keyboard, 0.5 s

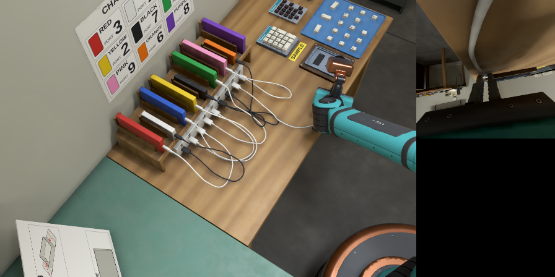R 336 1184 818, 31 57 76, -92 0 38, 11. Camera 1199, -6 87 49, 100 6 0

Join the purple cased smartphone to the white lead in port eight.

> a28 r44 w9 i4 q8 j16 x11
